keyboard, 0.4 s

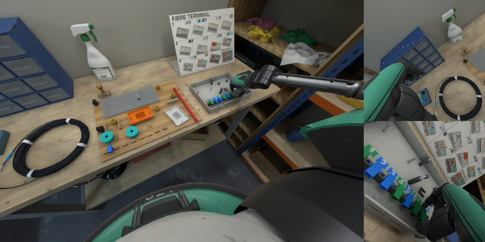R 294 438 491, 29 94 18, -43 -4 90, 16, tips 14 27 124, 15 71 125, 6 45 64, -9 42 56, -22 42 51. L -462 63 133, 1 100 0, 45 0 -89, 96, tips 15 12 123, 21 -106 124, 4 -106 125, -13 -107 122, -28 -104 102. Base. Head -18 52. Camera 1364, 1 82 57, 100 -2 0

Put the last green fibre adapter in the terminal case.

R> a1 r6 w1 z8 thumb 2 -6 1 index 0 1 0 middle 0 -1 6 ring -1 0 4 little 0 -2 4
